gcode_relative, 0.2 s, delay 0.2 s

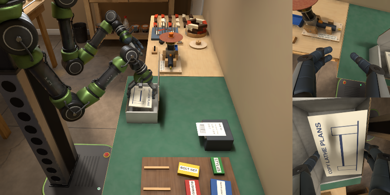R 451 2 85, -12 0 -99, -99 0 12, 106, tips 0 -62 146, 12 61 147, -12 61 147. L 427 305 173, 65 3 -76, 9 -100 3, 45, tips 0 32 146, 12 -30 147, -12 -30 147. Base. Camera 547 -896 813, -6 77 -64, 100 6 -3

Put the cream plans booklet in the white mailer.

T1 G91 G1 X-0.4 Y0.1 Z-15.6 A0.0 B0.0 C0.0 S91.0
T2 G91 G1 X-0.6 Y-0.2 Z0.3 A0.0 B0.0 C0.0 S44.9
